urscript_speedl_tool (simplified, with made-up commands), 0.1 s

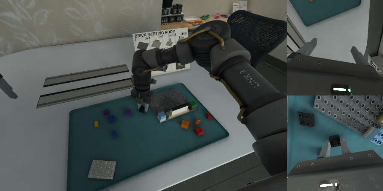R -4 547 462, 0 100 0, 89 0 -46, 30. L -409 276 225, 0 100 0, -19 0 -98, 110. Base. Camera 582, 0 70 71, 100 0 0

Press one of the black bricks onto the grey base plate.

right: speedl(in_tool([0.080, 0.081, -0.087, 0.00, 0.01, -0.61]), a=5)
right: rq_move(254)
left: speedl(in_tool([0.000, 0.000, 0.000, 0.00, 0.00, 0.00]), a=5)
left: rq_move(0)
set_base([0.000, 0.000, 0.00])
